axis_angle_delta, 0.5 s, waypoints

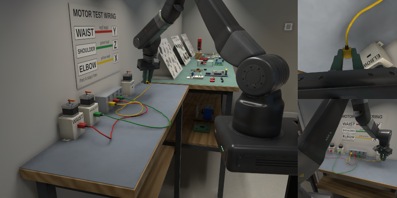R 469 -496 82, 13 -22 -97, 85 52 0, 19. Camera 332 744 362, 10 -95 -29, -99 -10 -1

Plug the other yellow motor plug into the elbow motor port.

position: 2.0 -0.1 -1.8; rotation: 0.02 -0.01 1.00 21.7; gripper: 0.0
